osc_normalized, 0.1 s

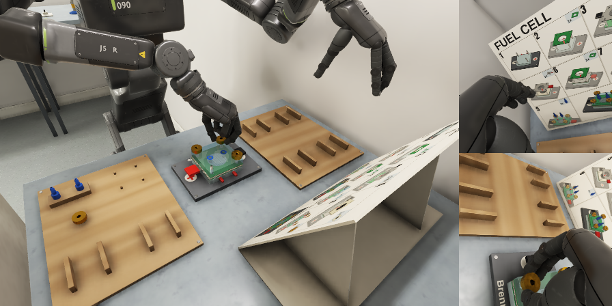R 447 35 60, 0 1 -100, 62 79 0, 17, tips 15 31 124, 25 62 126, 6 63 125, -10 41 57, -22 41 52. L 619 225 234, 0 -1 -100, -94 -33 0, 96, tips 15 12 123, 21 -106 124, 4 -106 125, -13 -107 122, -28 -105 102. Base. Camera 889 -249 446, -63 45 -64, 56 83 3

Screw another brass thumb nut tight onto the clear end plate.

[0.000, 0.000, 0.000, 0.001, 0.002, -0.293, 0.96, 0.001, -0.008, 0.002, 0.000, 0.000, 0.000, 0.000, 0.000, 0.000, 0.000, 0.000, 0.000, 0.000, 0.000, 0.000, 0.000, 0.000, 0.000, 0.000, 0.000, 0.000, -1.00, 0.000, 0.000, 0.000, 0.000, 0.000, 0.000, 0.000, 0.000, 0.000, 0.000, 0.000, 0.000, 0.000, 0.000, 0.000, 0.000, 0.000, 0.000]
